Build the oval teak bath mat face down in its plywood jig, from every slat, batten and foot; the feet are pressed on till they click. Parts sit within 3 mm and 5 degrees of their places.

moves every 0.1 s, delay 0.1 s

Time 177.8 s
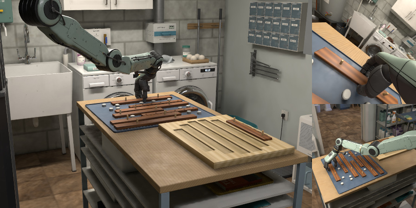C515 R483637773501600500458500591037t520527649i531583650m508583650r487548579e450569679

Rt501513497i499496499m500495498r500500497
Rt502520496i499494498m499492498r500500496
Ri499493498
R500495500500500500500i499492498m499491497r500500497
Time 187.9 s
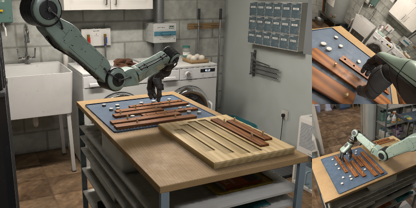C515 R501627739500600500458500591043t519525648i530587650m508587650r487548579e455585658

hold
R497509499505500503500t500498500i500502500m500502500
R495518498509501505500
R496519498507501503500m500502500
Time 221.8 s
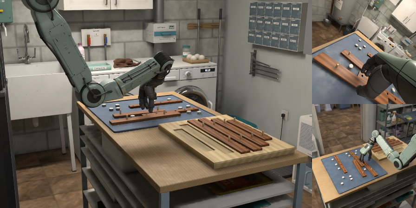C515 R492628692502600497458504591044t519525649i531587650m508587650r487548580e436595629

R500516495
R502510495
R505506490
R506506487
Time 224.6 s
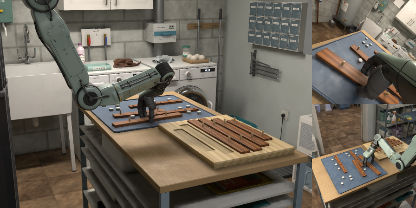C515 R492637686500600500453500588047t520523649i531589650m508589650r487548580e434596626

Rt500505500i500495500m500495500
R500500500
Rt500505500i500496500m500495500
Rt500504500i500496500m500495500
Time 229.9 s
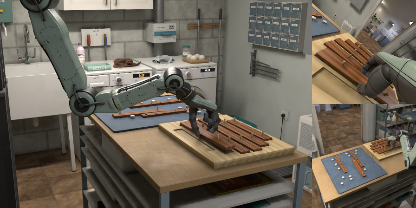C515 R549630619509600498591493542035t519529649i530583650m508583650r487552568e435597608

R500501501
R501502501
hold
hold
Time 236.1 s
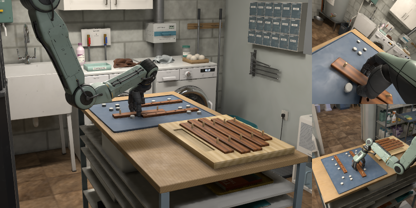C515 R478637710500600500465500594041t519526649i531586650m508586650r487548579e427597631

Rt501500500i500494500m500499500
Rt501505499i500498499m500498499
Rt501513497i499496498m500495498r500501497
R500501499t502520495i499493498m500492497r500500496
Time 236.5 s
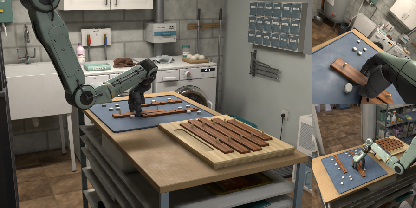C515 R478637710500600500465500594037t519527649i531583650m508583650r487548579e427597631

R500494499
R500484500i499491498m499492497r500500497
R504471495500501500500m499491497r500500497
R509462486500502500500t501517496r500500497
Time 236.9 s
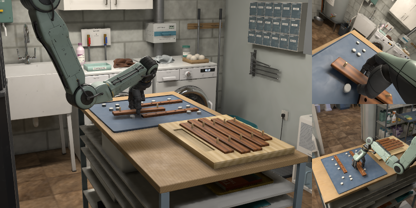C515 R478632709500600500465500594035t520529648i531583650m508583650r487549575e428597631

R515465476501506500500r500501497
R520475468501513500500r500501497
R522486463501517500500
R523494462500518500500r500501497
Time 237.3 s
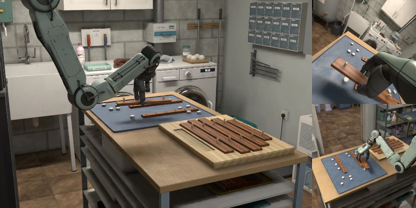C515 R486619698501600501479499598035t519529648i531583650m508583650r487549571e430597629

R523498463500519500500
R524499464500519499500
R523501463500518499500r500502499
R523501463500518499500
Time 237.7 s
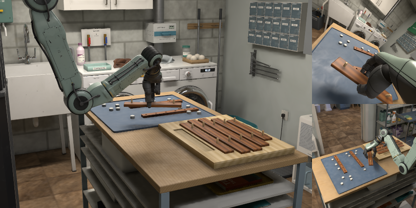C515 R496618681501600502508498600035t519529648i531583650m508583650r487550568e427599621

R523500463500518499500
R523499463500518499500
R523500463500518499500
R523501463500518498500
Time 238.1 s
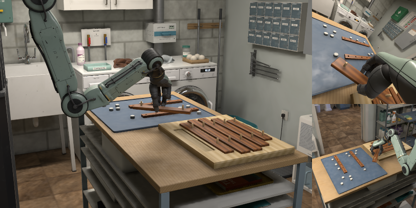C515 R506618664503600503535496594035t519529648i531583650m508583650r487552568e424600616

R523500464500519498500
R523499464500519499500
R523500464499518499500
R523500464499518498500
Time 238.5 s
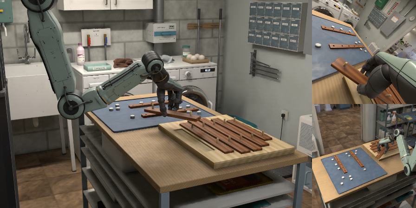C515 R516618648505600503560495580035t519529648i531583650m508583650r487552568e423601612

R523500464499518498500
R523500463499518499500
R523500463499518499500
R523502464499518498500
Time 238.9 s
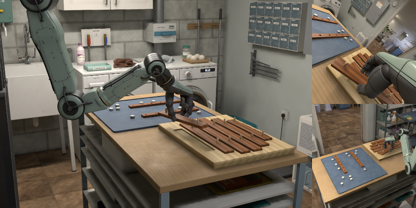C515 R526619631507600501580494560035t519529648i531583650m508583650r487552568e424601610

R522507466499516498500
R520512470499512499500
R514515479499507499500
R506515492
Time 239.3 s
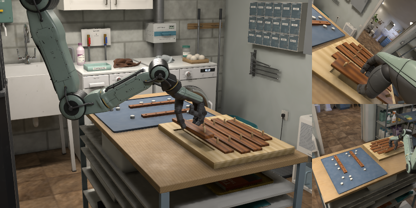C515 R535623616508600499591493541035t519529648i531583650m508583650r487552568e426600607

R501511499
hold
hold
R500500501
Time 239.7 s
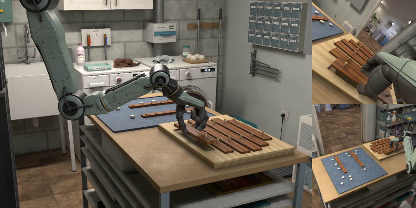C515 R536626615509600498591493540035t519529648i531583650m508583650r487552568e425600607

hold
hold
R500505500
R500509500499499499500
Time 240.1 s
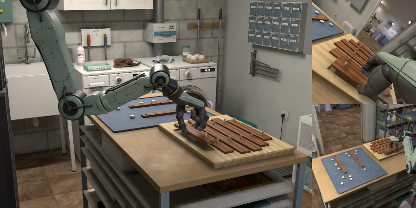C515 R536627615509600498591493541035t519529648i531583650m508583650r487552568e425600607

R500509500
R500506500
R497503501
R496501502
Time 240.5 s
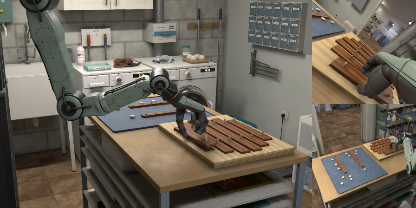C515 R536630615509600497591493541035t519529648i531583650m508583650r487552568e424601607

R498501502
R500502500
hold
hold
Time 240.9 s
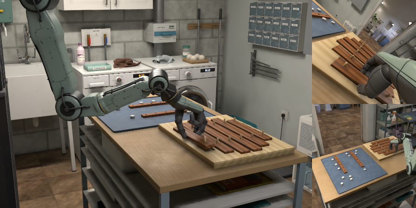C515 R535631616510600497591492541035t519529648i531583650m508583650r487552568e423601608

Rt500513497i499493498m500493498
Rt500504499i500498499m500498499
R500501500t500499500i500501500m500501500
hold
Rt500499500i500501500
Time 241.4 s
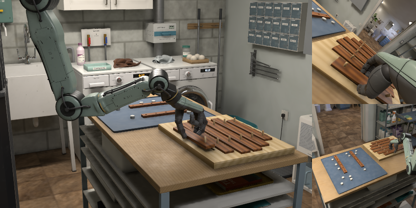C515 R536631616509600497591493541037t519528648i531584650m508584650r487552568e423601608

Rt500499500i500501500m500501500
Rt500498500i500502500m500502500
Rt500497500i500503500
hold
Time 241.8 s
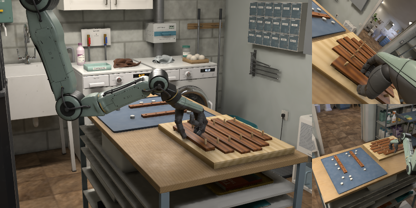C515 R535631616509600497591493541039t519527648i531584650m508586650r487552568e423601608

hold
Rt501497501i500503501
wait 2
R501492501
R501481503i500503500
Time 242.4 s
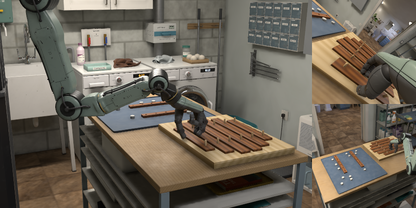C515 R535631616509600497591493541042t519526648i530586650m508587650r487552568e423601608

R501475515501503500500t500501500i500501500r500498504
R500476528501506501500i500499500r500499506
R499483535500511501500r500499506
R499490538500515501500r500499506
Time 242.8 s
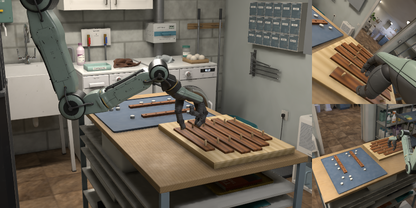C515 R536621622509600498593493537044t520525649i531588650m508587650r487551571e426600609

R499495539500517501500r500498505
R499498538501517501500m500501500r500498505
R498499537501517501500
R498499537501517501500
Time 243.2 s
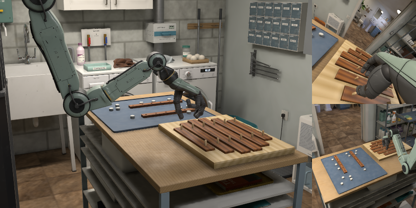C515 R535619639506600496599494513043t520525649i531587650m508587650r487549578e427600616

R497500537501517500500
R496500536501518500500
R496500536501517501500
R496500536501517501500
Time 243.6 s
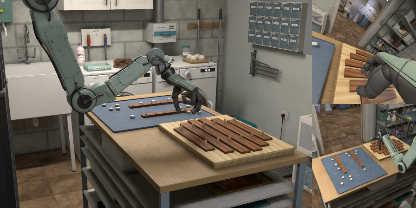C515 R534618655505600496599495485043t520525649i531587650m508587650r487548580e430598624

R495500536501517501500
R494500536501517501500
R494500536501517501500
R494499535501517501500
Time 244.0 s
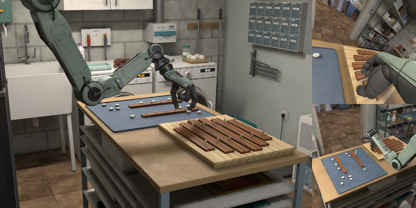C515 R532619672502600496591496459043t520525649i531587650m508587650r487548580e436593636

R493499534501517501500
R492500534501518500500
R491500535501518500500
R491500535501517501500
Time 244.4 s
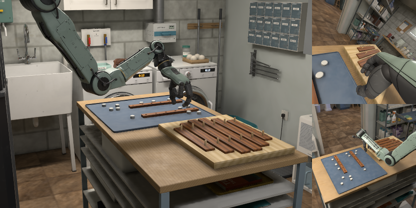C515 R529618687501600497576497436043t520525649i531587650m508587650r487548580e442586649

R491500534502517501500
R491501533502517500500
R491504531501516500500
R490506530501515500500
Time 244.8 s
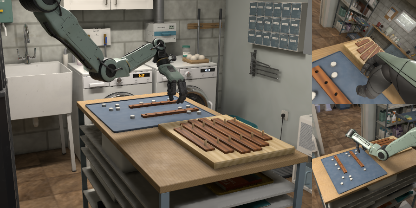C515 R525619703500600499556499417043t520525649i531587650m508587650r487548580e447575663

R491512527501512500500
R492521523501507500500
R494522514501503501500
R497517505
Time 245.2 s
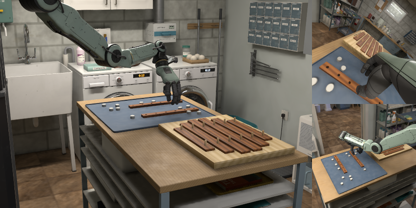C515 R521625715501600499540499409043t520525649i531587650m508587650r487548580e451562674

R500511500501500500500
hold
hold
R500500500
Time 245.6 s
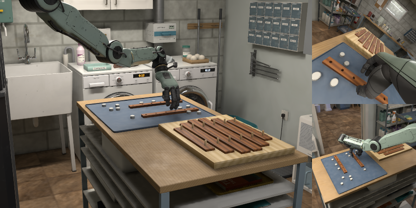C515 R520630716500600500540500408043t520525649i531587650m508587650r487548580e451560676

Ri500499500
R500503499t500502500m500499500
R500508498t500507499i500496499m500497499r500500499
R499512498t500502500i500499500m500498500r500500501
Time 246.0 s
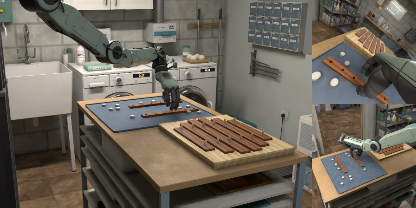C515 R520631716500600500540500408042t520526649i531586650m508587650r487548580e451560676

R499512499t500504499i500497499m500498499r500500499
R500510500t500498500i500501500m500500501r500500501
R500509500
R500506500
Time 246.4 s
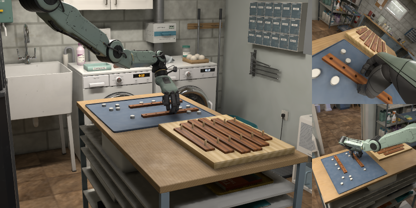C515 R520636716500600500540500408037t520529648i531584649m508585650r487548580e452559676

R500503500
hold
hold
R500501500
Rt500501501i500499501m500497500
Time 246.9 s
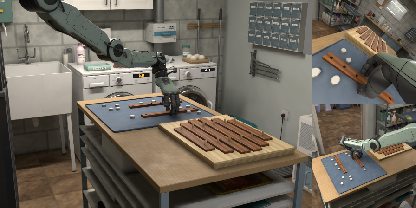C515 R520637716500600500540500408038t520528648i531585650m508585650r487548580e452558677

Rt500504501i500496501m500495500
R500500500i500495500m500495500
Rt500506500i500493500m500495500
Rt500507500i500493500m500495500
Ri500494500m500495500
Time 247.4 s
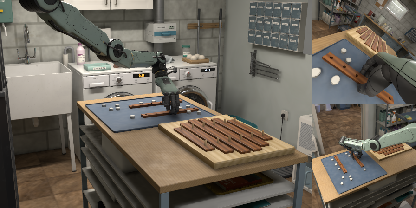C515 R520637716500600500540500408030t520531649i531580650m508580650r487548580e452558677

Rt500504499i500498499m500499499r500500499
Rt501511497i499496498m500496498r500500497
Rt501518495i499493498m500493497r500500496
Rt501520494i499491497m500492497r500500496
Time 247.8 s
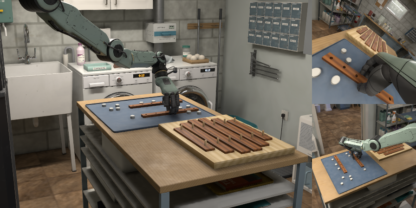C515 R520637716500600500540500408026t520533649i531578650m508578650r487548578e452558677

R500498500i499489497m500490496r500500496
R500489499r500500497
R502477497t502519495r500500497
R506468491r500501497
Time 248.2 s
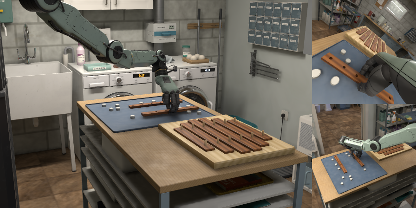C515 R520634716500600500540500408025t519534649i531577650m509578650r487548574e452560676

R511464484
R519470473r500501497
R526479463
R529488457r500501497
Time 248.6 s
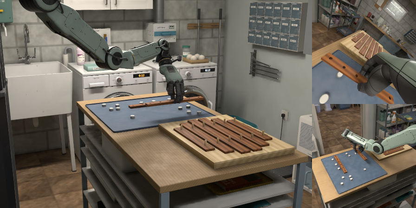C515 R526620706500600501540500408025t519534649i531577650m509578650r487550570e452565670

R530494456
R529496455
R528497455r500501499
R527498455
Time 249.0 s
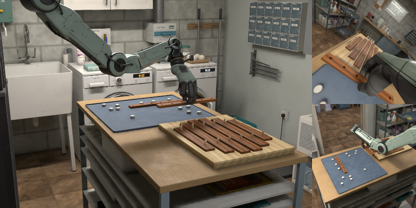C515 R539617686500600501540501408025t519534649i531577650m509578650r487550568e457570659

R526498454
R526498453
R525497453
R524497453
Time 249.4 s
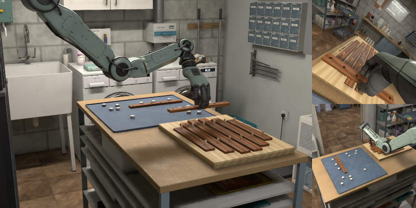C515 R551616665500600501540501408025t519534649i531577650m509578650r487551567e462573649

R523497453
R523497453
R523497453t503520495
R521498452
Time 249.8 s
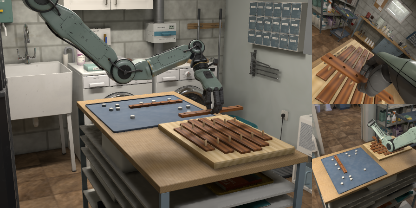C515 R561615644500600501540501408025t519534649i531577650m509578650r487551567e467573639

R521497451499499499500
R520497451
R519497452500500500500
R517497454
